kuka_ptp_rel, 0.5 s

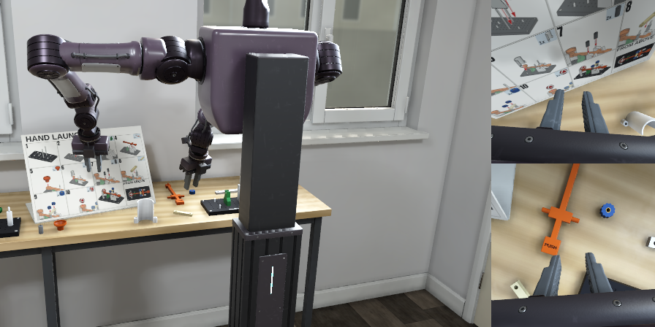R joints 64 5 -101 78 -57 -37 -51, 453 75 75, 30 9 -95, 43 -90 5, 31. L joints 36 93 -66 112 -39 -9 -90, 420 418 172, 37 -9 -93, -23 -97 0, 23. Torso joints 830. Base. Camera -1239 487 709, 90 -33 -30, -33 -94 5

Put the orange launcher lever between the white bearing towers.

R: PTP_REL {A1 -5.37, A2 -9.81, A3 3.28, A4 -14.37, A5 2.61, A6 -8.22, A7 12.45}
L: PTP_REL {A1 0.01, A2 0.10, A3 0.04, A4 -0.10, A5 -0.07, A6 0.07, A7 0.07}
